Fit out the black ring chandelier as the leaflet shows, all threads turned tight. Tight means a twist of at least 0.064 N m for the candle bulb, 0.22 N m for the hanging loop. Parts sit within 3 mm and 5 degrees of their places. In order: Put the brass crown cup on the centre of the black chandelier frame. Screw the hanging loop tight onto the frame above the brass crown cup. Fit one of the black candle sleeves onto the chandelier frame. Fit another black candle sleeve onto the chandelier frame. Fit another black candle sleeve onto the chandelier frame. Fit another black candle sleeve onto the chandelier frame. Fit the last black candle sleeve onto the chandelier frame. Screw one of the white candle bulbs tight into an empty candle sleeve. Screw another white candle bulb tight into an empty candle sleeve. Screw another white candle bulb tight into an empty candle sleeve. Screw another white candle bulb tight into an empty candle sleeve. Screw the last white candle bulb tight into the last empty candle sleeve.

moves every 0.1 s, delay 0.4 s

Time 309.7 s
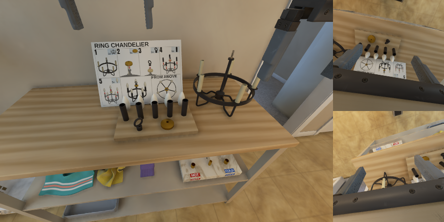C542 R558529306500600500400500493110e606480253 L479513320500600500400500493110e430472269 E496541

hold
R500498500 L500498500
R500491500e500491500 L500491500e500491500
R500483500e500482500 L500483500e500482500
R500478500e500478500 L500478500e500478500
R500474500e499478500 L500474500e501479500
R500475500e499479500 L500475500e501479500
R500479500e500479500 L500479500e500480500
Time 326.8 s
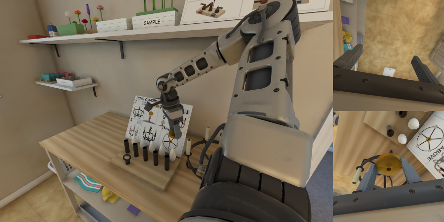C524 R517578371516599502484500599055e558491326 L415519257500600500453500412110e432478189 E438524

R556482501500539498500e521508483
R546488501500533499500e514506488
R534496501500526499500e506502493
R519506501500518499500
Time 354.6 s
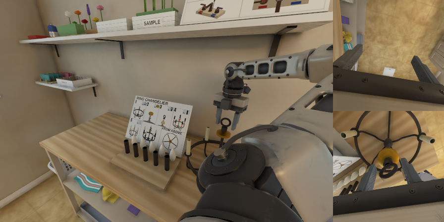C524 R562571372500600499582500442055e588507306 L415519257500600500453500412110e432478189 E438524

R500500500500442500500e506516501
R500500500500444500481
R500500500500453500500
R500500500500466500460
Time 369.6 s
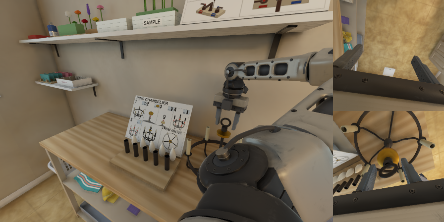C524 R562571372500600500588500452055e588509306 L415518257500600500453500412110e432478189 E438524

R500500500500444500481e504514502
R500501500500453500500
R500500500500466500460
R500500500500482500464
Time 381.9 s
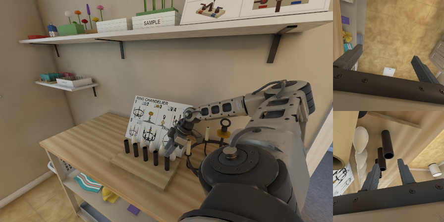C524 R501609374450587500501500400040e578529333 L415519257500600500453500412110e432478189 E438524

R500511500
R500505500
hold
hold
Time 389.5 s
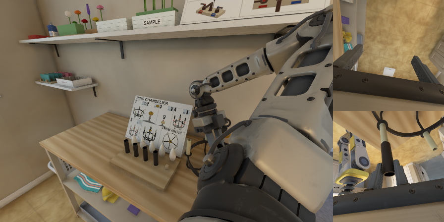C524 R546577341528587458584499554024e573495317 L415519257500600500453500412110e432478189 E438524

R500502499
R500505499
R500506499499500501500
R500505500
R500505500
R500505500
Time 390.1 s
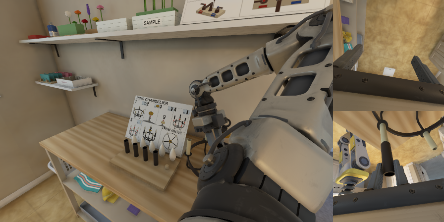C524 R546578340528587458584499554024e573495317 L415519257500600500453500412110e432478189 E438524

hold
hold
R500502500
R500510500
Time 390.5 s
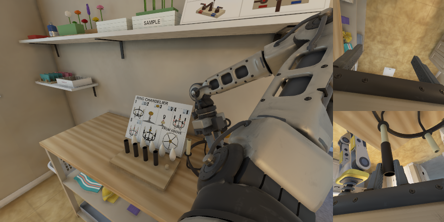C524 R546580340527586458584500554024e573496318 L415519257500600500453500412110e432478189 E438524

R500519500
R501524500
R501526500
R500525500
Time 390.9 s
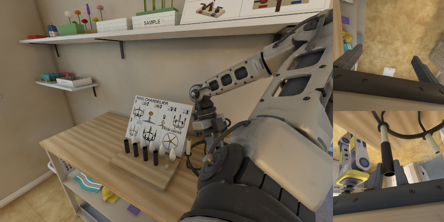C524 R546582340527586458584500554024e573497319 L415519257500600500453500412110e432478189 E438524

R500523500
R500517500
R500511500
R500505499
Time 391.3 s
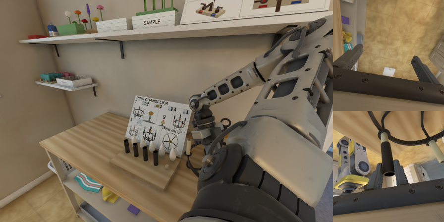C524 R546592340527586457584500554024e571501325 L415519257500600500453500412110e432478189 E438524

hold
hold
R500500499500500500516
hold
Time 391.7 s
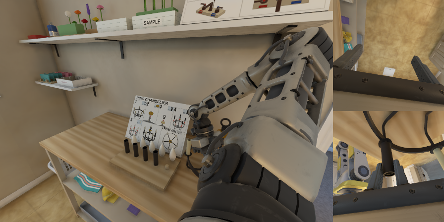C524 R546599340527586457584500554024e571504327 L415519257500600500453500412110e432478189 E438524

hold
hold
hold
hold
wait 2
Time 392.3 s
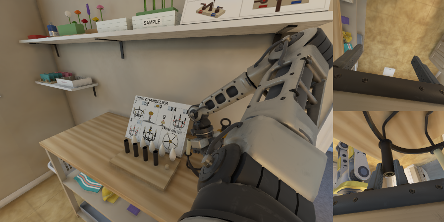C524 R546599340527586457584500554040e571503327 L415519257500600500453500412110e432478189 E438524

R500489501
R500477501
R499472500
R497473501500502500500
R491483506500505500500
R482496512500509500500
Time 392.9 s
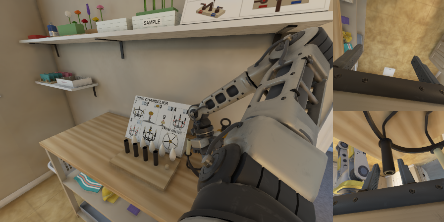C524 R546596340527586457585500553040e571501325 L415519257500600500453500412110e432478188 E438524

R471507519499515500500
R463513525500520500500e489526530
R457517529500523500500e487532532
R453518531500524500500e485536531
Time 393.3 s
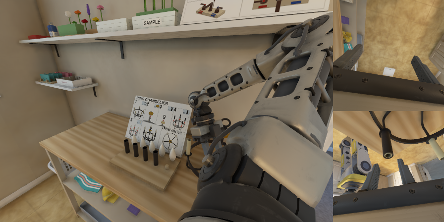C524 R543586342525587456587500549040e571500324 L415519257500600500453500412110e432478189 E438524

R451518532501525500500e485540528
R451518532501525500500
R452519533501525501500
R453519533501525501500
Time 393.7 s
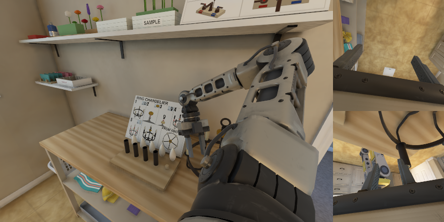C524 R526592354510586450598500520040e565513338 L415518257500600500453500412110e432478189 E438524

R456517531501523500500
R460515528501520500500
R470511521501515500500
R480507514501510500500
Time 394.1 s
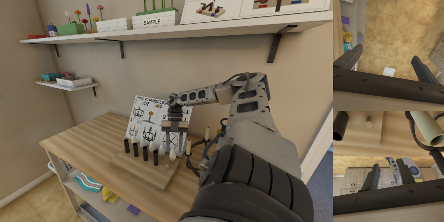C524 R504600368490586451598500481040e558535347 L415518257500600500453500412110e432478189 E438524

R490503507501505500500
hold
R500500501
hold
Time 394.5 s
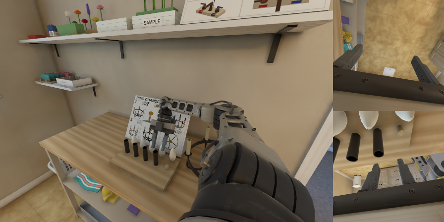C524 R489606378478586455590500455040e549553350 L415518257500600500453500412110e432478188 E438524

R499501500
R500508501
R501516501
R500521501
R500522501
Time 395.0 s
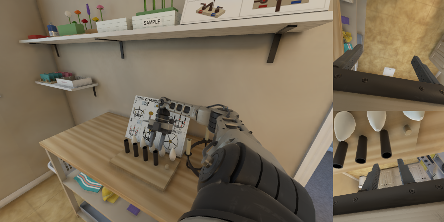C524 R487607380476587456588500453040e548554350 L415518257500600500453500412110e432478189 E438524

R500517500
R500511500
R500505500
R500502500
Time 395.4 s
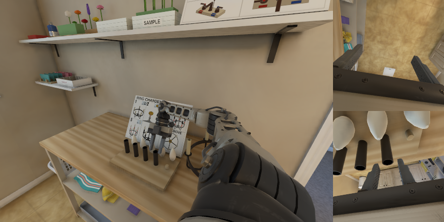C524 R487614380476587456588500453040e546557350 L415518257500600500453500412110e432478189 E438524

hold
R500500500500500500481
hold
hold
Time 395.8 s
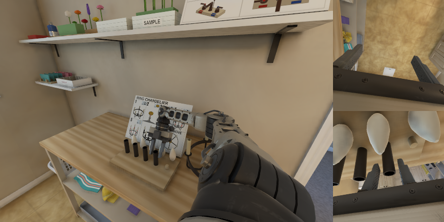C524 R487618380476587456588500453040e546559349 L415518257500600500453500412110e432478189 E438524

hold
hold
R500499500500500500496
hold
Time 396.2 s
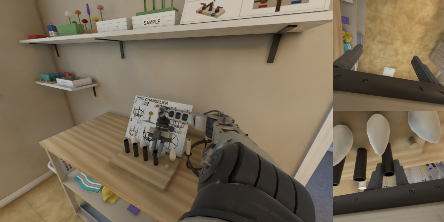C524 R487618380476587456588500453024e546559349 L415518257500600500453500412110e432478189 E438524

R500500500
hold
R500494500
R500483500
R501469499
R503457499
R509449497500499500500
R517447494500498500500
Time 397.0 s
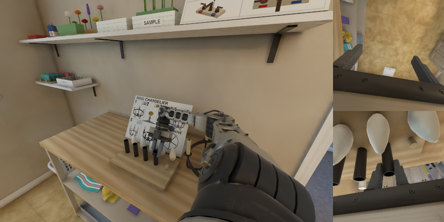C524 R487616380477587456588500453024e547557350 L415518257500600500453500412110e432478189 E438524

R527451490500496500500
R537458486499495500500e527440486
R544466483499494500500e526439479
R549474482500493500500
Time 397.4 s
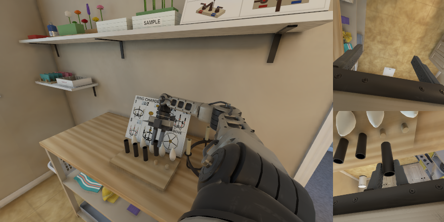C524 R490596379477587456589501454024e553545349 L415518257500600500453500412110e432478189 E438524

R553480481500493500500
R555482481499493500500
R555483481499492500500
R554484481500492500500
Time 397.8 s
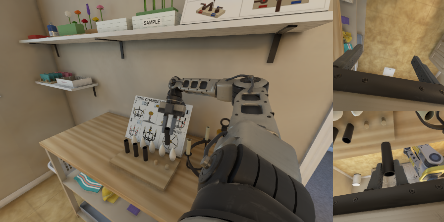C524 R507579373481587455592500461024e565520341 L415518257500600500453500412110e432478189 E438524

R554484481500492499500
R555483481499492499500
R555483481499492500500e517492471
R554483482500492500500e516495471
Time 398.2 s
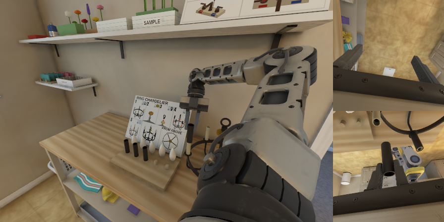C524 R531571364485587453596501472024e574507326 L415518257500600500453500412110e432478189 E438524

R555485482500492499500e513496472
R555488481500492499500
R550496483500492499500
R542508486499492499500e504497486
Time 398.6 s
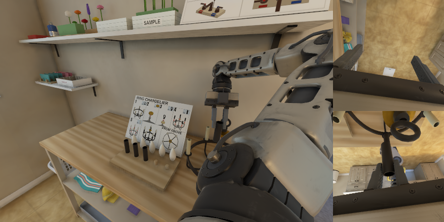C524 R555563355490587451598501483024e581503313 L415519257500600500453500412110e432478189 E438524

R531522490499493499500e501498494
R521533494500494499500
R511534497501495500500
R504527499501497500500
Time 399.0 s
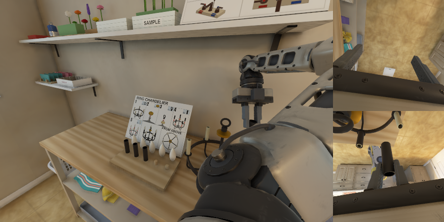C524 R578560348496587450600501494024e585501303 L415518257500600500453500412110e432478189 E438524

R501517500
R500507500
hold
hold
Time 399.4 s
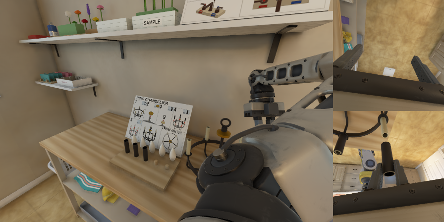C524 R586573345501587450600501503024e587505303 L415518257500600500453500412110e432478189 E438524

hold
R500500500
R500502501
R500504501
R499506501
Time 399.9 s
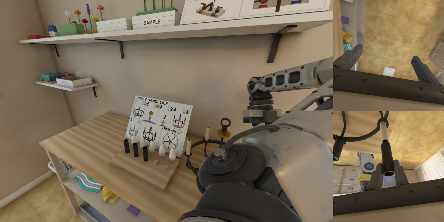C524 R586576345501587451600500503024e587505304 L415518257500600500453500412110e432478189 E438524

R499506501
R500505501
R500505501
R500505500
hold
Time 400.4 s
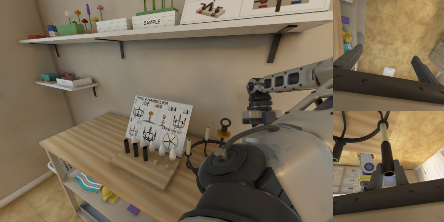C524 R586578345501587450600500503024e587506305 L415518257500600500453500412110e432478189 E438524

R500501500
hold
hold
R500510500
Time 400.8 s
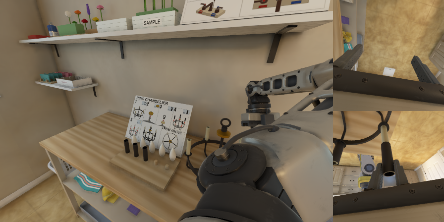C524 R586580345501587450600500503024e588507305 L415518257500600500453500412110e432478189 E438524

R500520500
R500525500
R500525500
R500525500500499500500
R500523500e503513506
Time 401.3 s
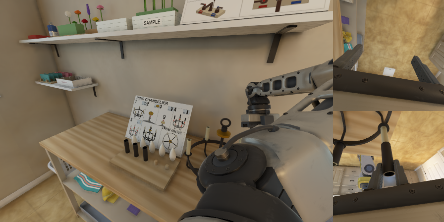C524 R586584345501587450600500503024e588509307 L415519257500600500453500412110e432478189 E438524

R500517499e502509504
R500511499e501505503
R500505499
hold
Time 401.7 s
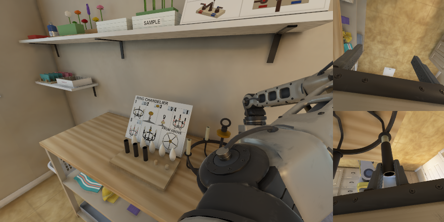C524 R586595345501587450600500504024e589513310 L415519257500600500453500412110e432478189 E438524

hold
R500500499500500500516
hold
hold
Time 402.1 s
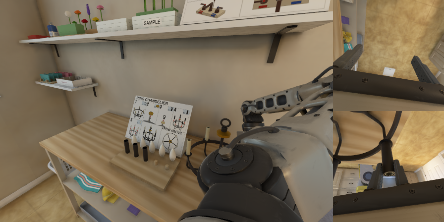C524 R586599345502587450600500504024e589515310 L415519257500600500453500412110e432478188 E438524

hold
hold
hold
R500487500
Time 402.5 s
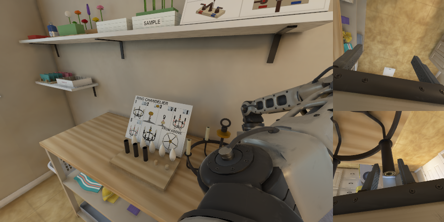C524 R586599345502587450600500504040e589515310 L415519257500600500453500412110e432478189 E438524

R499473500
R498458500
R495449501
R486451501501499500500e495482487
R475460502503497501500
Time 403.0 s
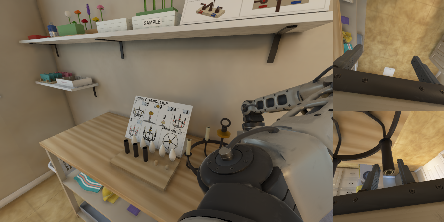C524 R586595345502587450600500504040e589512308 L415519257500600500453500412110e432478188 E438524

R461475503504495501500
R450491504505494501500
R444505505506494501500
R441514506507494502500
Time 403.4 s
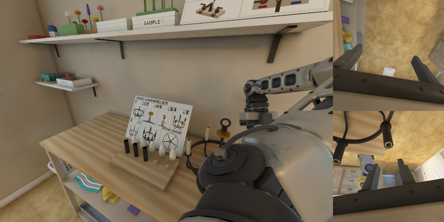C524 R581574346502588452600500505040e586503303 L415518257500600500453500412110e432478189 E438524

R440519508507493502500e494508525
R440520510507493502500
R441520513507493502500
R442519517507493502500
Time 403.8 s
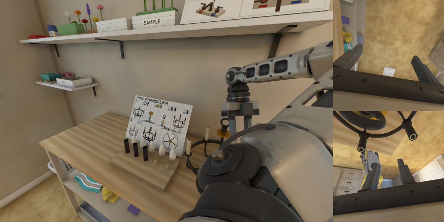C524 R559572348505592460599500514040e583501307 L415518257500600500453500412110e432478189 E438524

R443519521507493503500
R444520525507493503500e477530542
R445520529508493503500e475539541
R447519532508493503500
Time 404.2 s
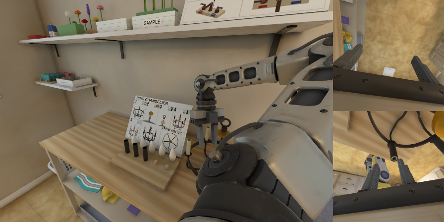C524 R533580352507595471597500526040e577507323 L415519257500600500453500412110e432478189 E438524

R449519535507493503500
R450519537507493504500
R451519538507493504500
R452519537507494503500e450561513
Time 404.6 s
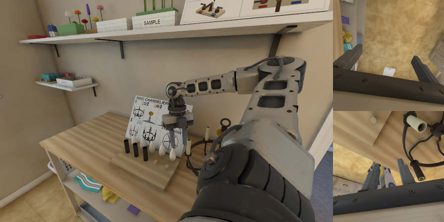C524 R508589364506598482593501537040e565523341 L415519257500600500453500412110e432478188 E438524

R458519531506494502500
R467519525506494501500
R481520516505496501500
R492520508503498501500
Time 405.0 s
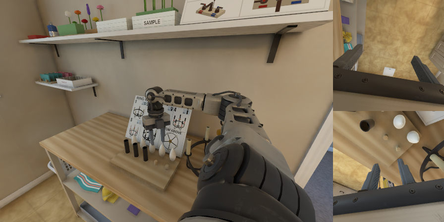C524 R486597379502600492589502546040e546552351 L415518257500600500453500412110e432478188 E438524

R498513504502499501500
hold
hold
R501500500
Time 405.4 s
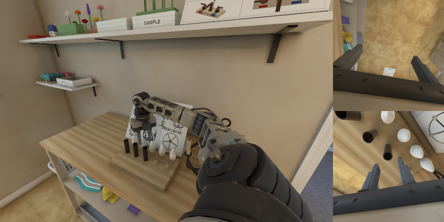C524 R474605388500600499585500552040e535559352 L415518257500600500453500412110e432478189 E438524

hold
hold
R501508499
R501517499
R500521499
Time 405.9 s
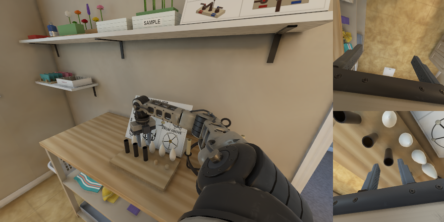C524 R474607389500600500585500553040e535560351 L415518257500600500453500412110e432478189 E438524

R500520500
R500516500
R500511500
R500505500
